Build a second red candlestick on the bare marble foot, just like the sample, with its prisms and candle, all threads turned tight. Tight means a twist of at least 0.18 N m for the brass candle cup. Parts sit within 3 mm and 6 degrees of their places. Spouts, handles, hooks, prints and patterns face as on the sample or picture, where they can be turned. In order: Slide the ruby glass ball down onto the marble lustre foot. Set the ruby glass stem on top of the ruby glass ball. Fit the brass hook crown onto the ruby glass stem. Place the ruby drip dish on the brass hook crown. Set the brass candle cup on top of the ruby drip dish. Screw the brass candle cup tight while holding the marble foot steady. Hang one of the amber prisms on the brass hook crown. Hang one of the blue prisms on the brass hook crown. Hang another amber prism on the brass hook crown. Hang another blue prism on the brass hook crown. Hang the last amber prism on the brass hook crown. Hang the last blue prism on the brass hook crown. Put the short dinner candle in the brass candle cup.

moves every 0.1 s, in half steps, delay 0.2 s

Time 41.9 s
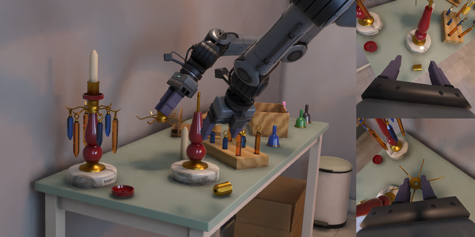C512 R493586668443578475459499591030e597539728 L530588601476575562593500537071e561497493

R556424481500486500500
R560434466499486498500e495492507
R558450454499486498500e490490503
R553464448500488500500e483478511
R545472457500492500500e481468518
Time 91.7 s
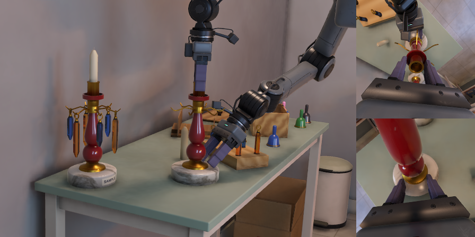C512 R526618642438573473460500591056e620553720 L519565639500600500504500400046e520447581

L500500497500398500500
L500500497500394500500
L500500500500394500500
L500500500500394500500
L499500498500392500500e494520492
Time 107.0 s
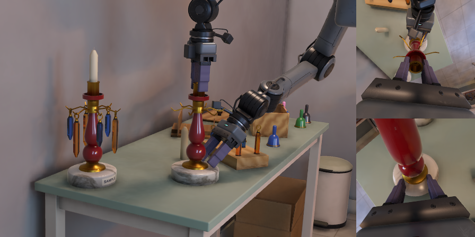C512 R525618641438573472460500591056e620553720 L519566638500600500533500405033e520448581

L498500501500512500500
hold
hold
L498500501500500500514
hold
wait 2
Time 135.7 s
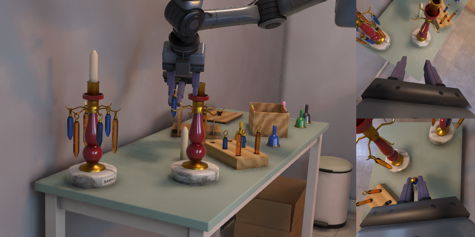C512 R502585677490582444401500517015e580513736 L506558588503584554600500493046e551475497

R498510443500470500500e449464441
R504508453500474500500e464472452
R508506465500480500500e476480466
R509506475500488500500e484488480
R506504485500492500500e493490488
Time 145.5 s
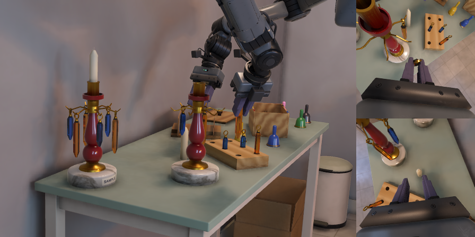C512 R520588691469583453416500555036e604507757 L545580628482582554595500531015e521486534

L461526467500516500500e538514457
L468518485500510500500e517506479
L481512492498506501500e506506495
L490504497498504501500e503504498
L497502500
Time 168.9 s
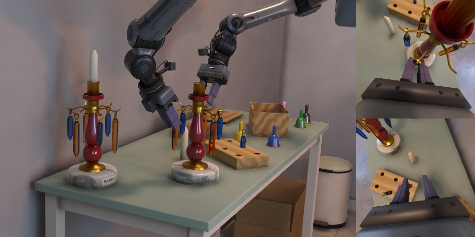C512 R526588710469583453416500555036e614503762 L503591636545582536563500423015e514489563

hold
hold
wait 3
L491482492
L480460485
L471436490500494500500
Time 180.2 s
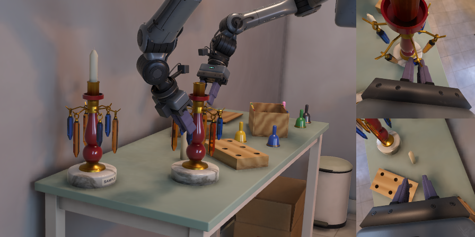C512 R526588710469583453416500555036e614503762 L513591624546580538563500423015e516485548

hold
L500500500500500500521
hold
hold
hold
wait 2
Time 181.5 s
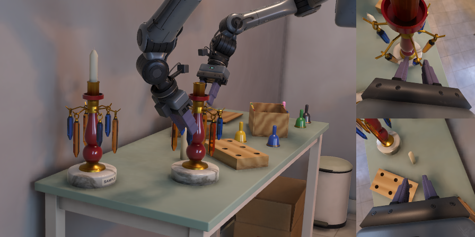C512 R525589708469582453416500555036e613504762 L512590623546580538563500423036e516484548

R468524436498500501500 L467468468500474500500
R476528453498500501500 L467486468500468500500
R486524473 L470500465500466500500
R492518486 L470510462500466500500
R496510495 L472514464502466499500
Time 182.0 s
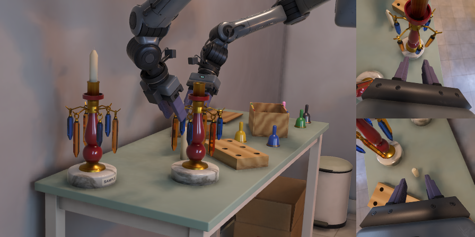C512 R517594692468581451416500554048e603511754 L503580614538580546577500437036e520480535

L473518463502466499500
L472520461500464500500
L472518461500464500500
L474516464500468500500
L477514467500472500500
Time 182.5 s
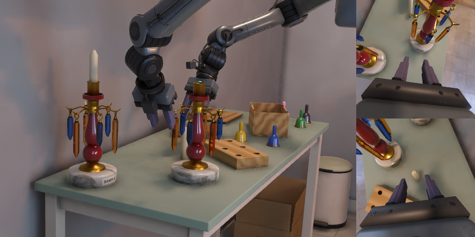C512 R515597690468581451416500555048e601512753 L495584604521580557594500465036e527484522

R500500500 L479510473500476500500
L483508478498480501500
L488504484498486501500
L493502491501492502500
L498502497
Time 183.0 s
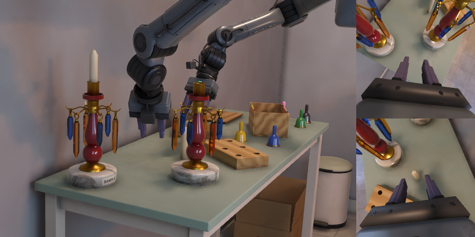C512 R515597690468581451416500555048e601512753 L489588595506580560600500491036e533486514

hold
hold
hold
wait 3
R498518494
R493536488
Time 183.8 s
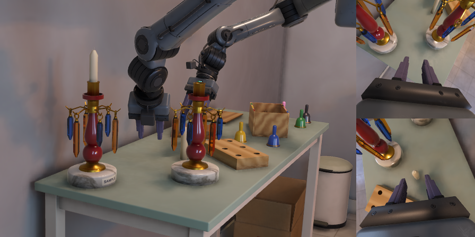C512 R515597690468581451416500555048e601512753 L488588594503580560600500494036e534487513

R491546482498500501500
R488548481498502501500
R490546485
R489536486
R490530487
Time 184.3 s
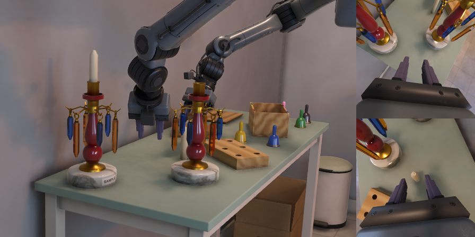C512 R514606687468581450416500555048e598517748 L488588594503580560600500494036e534487513

R492528486
R493522488
R494514489
hold
hold
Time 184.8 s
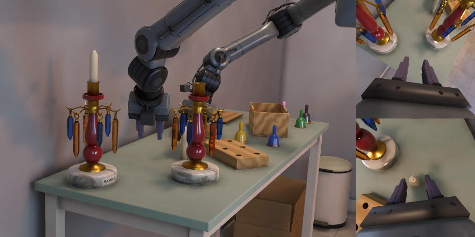C512 R511615683468581451417500555048e594522743 L488588594503580560600500494036e534487513

hold
R500500500500500500468
hold
hold
hold
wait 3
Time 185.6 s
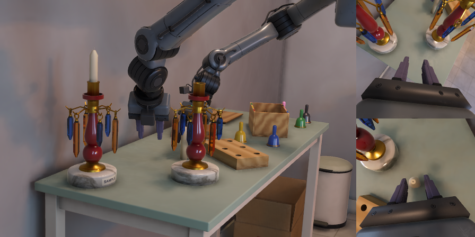C512 R511616682467581451417500555036e594522742 L488588594503580560600500494036e534487513

hold
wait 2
R498478501
R500452500
R502426493
R509410483
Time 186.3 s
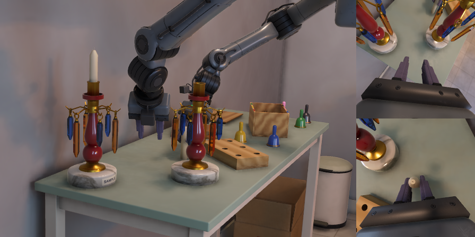C512 R511614682467581451417500555024e594522743 L488588594503580560600500494036e534487513

R512402470
R515404460
R514406453
R516406452
R515406448
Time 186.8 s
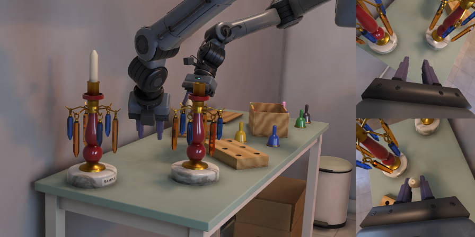C512 R513592678467581451417500555024e596513750 L488588594503580560600500494036e534487513

R512408447
R515410445
R518412445
R524420443
R528430448
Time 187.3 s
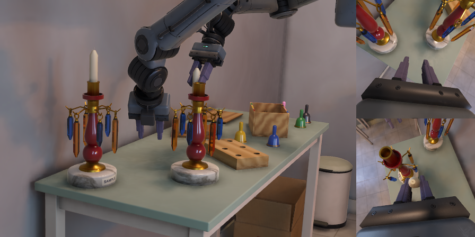C512 R517564662467581451417500555024e591505750 L488588594503580560600500494036e534487513

R525440455
R521452465
R514468476
R507480487
hold
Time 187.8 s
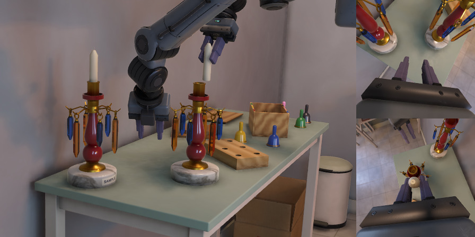C512 R524545649467581451417500555024e583498747 L488588594503580560600500494036e534487513

R502498499
R500500500
R500500500
hold
hold
hold
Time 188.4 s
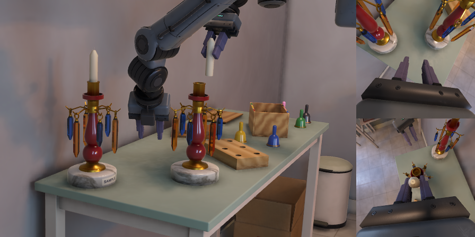C512 R525543647467581451417500555024e582497746 L488588594503580560600500494036e534487513

R489500483
R476502466
R469502458
R472502461
R481506472 L500500500
R489512483
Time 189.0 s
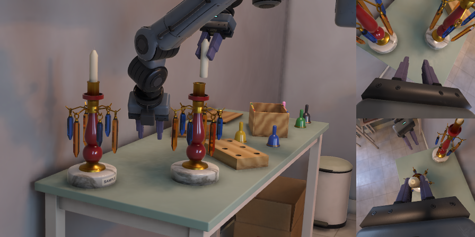C512 R520543640468581451416500555024e576497740 L488588594503580560600500494036e534487513

R495516494
R499516498
R500516500
R501518502
R501518502
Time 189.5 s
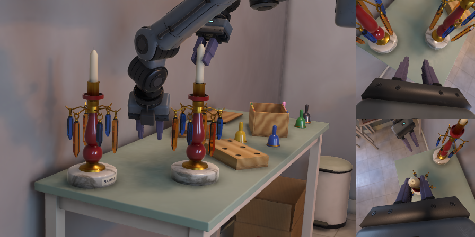C512 R518547637467581451417500555024e573499736 L488588594503580560600500494036e534487513

R500518500
R500520500503500500500
R500522500
R498520501
R500518503
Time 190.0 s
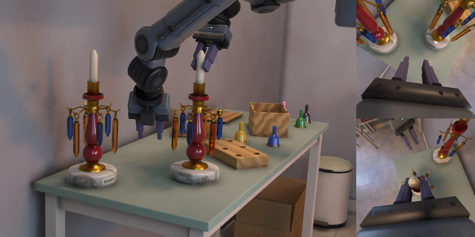C512 R518551637467581451416500555024e574501736 L488588594503580560600500494036e534487513

R500514503
hold
hold
R501510502502500499524
R501506502
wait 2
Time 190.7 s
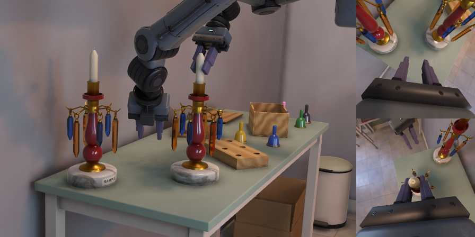C512 R518552637467580450416500555024e575502737 L487588594503580560600500494036e534487513

hold
R499500498
hold
R500498500
hold
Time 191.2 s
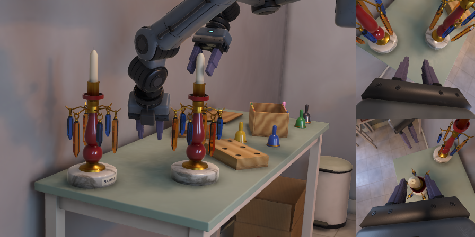C512 R518553637468581451416500555048e575503736 L488588594503580560600500494036e534487513

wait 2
R506484511500500500540 L500500500500500500540
R513468520500500500540 L500500500500500500540
R522454534500500500540 L501500502500500500540
R528448545500500500540e525464539 L500500500500500500540
R532464564502500499536e542472551 L500500500500500500540
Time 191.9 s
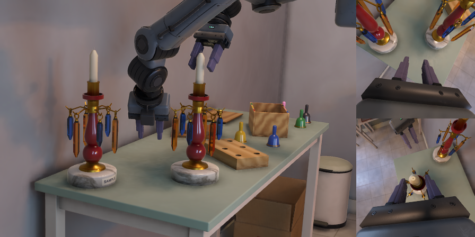C512 R519549639467581451416500555048e576500738 L487588594503580560600500494037e534487513

R535490577e561486559 L500500500500500500528
R536516581
R535534580
R531544578
R528546575
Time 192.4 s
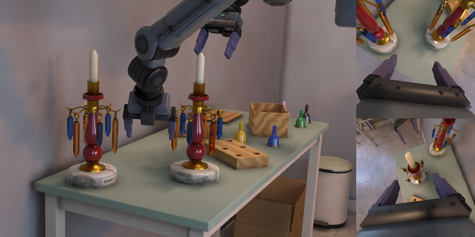C512 R528543657468581451416499555088e590495752 L488588594503580560600500494094e534487513

R527542570
R524536563
R519528554
R516520543
R511512530
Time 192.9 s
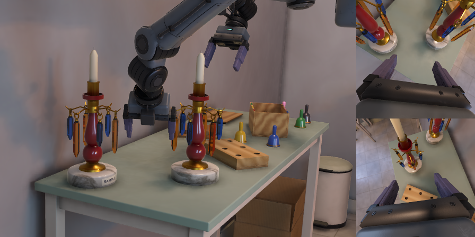C512 R536555677468581451416500555094e611498763 L488588594503580560600500494094e534487513

R506508518
hold
hold
R500500500
hold
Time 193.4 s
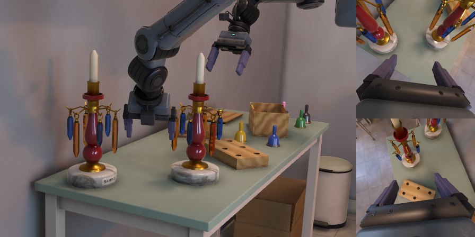C512 R539558684468581451416500555094e618497765 L488588594503580560600500494094e534487513

hold
hold
hold
hold
hold
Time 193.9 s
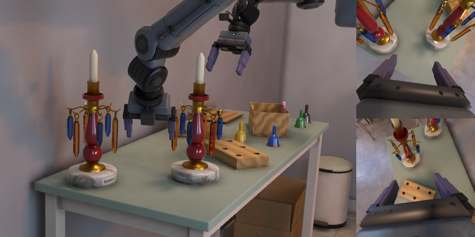C512 R539558684468581451416500555094e618497765 L488588594503580560600500494094e534487513

hold
hold
hold
hold
hold
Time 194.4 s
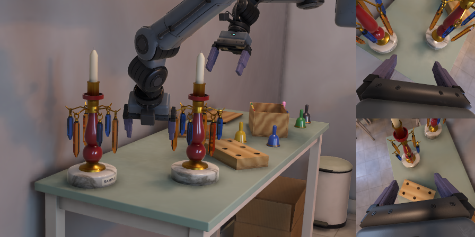C512 R539558684468581451416500555094e618497765 L488588594503580560600500494094e534487513

done
